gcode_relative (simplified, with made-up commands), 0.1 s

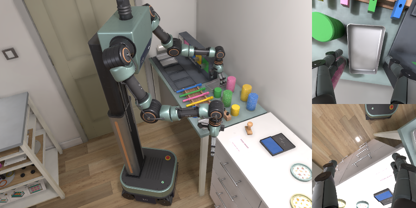R 508 -247 988, 0 0 -100, 0 100 0, 126, tips 0 -75 146, 12 74 147, -12 74 147. L 515 416 907, 0 0 -100, -65 76 0, 100, tips 0 59 145, 12 -58 147, -12 -58 147. Base. Camera 480 -1043 1976, -23 71 -66, 97 22 -10

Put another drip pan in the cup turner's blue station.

T2 G91 G1 X0.3 Y0.6 Z-0.6 A0.0 B0.0 C0.0 S100.1
